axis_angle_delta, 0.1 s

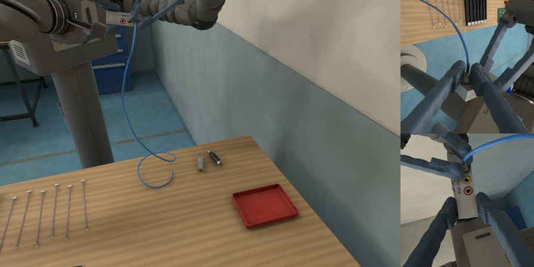R 413 -72 1244, -28 93 -22, 5 -22 -97, 27. L 467 -38 1240, -37 -62 -69, -57 -44 70, 7. Camera 989 -478 1397, -49 65 -59, 79 61 1

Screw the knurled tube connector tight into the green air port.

right position: 0.2 -0.3 -1.5; rotation: 0.74 -0.64 0.19 15.6; gripper: 0.0
left position: 0.0 0.0 -0.2; rotation: -0.73 0.66 -0.20 17.6; gripper: 0.5
